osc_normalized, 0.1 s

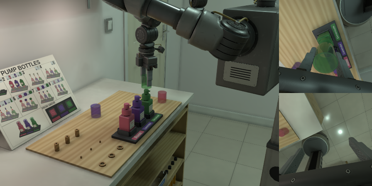R 488 -312 298, 0 0 -100, 0 -100 0, 110. L 457 163 185, 0 0 -100, -91 42 0, 46. Base. Camera -285 1118 595, 59 -72 -36, -77 -63 0

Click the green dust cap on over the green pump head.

[0.000, 0.000, 0.000, 0.000, 0.000, 0.000, -1.00, 0.000, 0.001, -0.029, 0.000, 0.000, 0.000, 0.39, 0.000, 0.000, 0.000]
